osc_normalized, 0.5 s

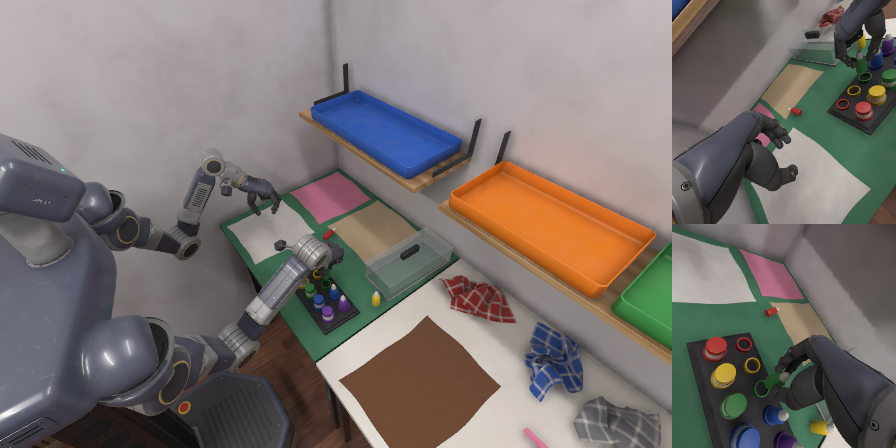R 535 0 95, -2 1 -100, 80 60 -1, 17, tips 16 28 125, 23 60 126, 6 60 125, -10 43 56, -22 42 51. L 480 272 172, -1 0 -100, -94 34 0, 33, tips 15 -22 124, 24 -70 125, 6 -70 125, -10 -40 66, -21 -39 60. Base. Camera 233 -584 915, 37 62 -69, 82 -56 -6

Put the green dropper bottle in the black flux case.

[-0.032, -0.027, -0.111, -0.002, -0.004, 0.022, 0.96, -0.006, -0.005, 0.001, 0.000, 0.000, 0.000, 0.000, 0.000, 0.000, 0.000, 0.000, 0.000, 0.000, 0.000, 0.000, 0.000, 0.000, 0.000, 0.000, 0.000, 0.000, 0.30, 0.000, 0.000, 0.000, 0.000, 0.000, 0.000, 0.000, 0.000, 0.000, 0.000, 0.000, 0.000, 0.000, 0.000, 0.000, 0.000, 0.000, 0.000]
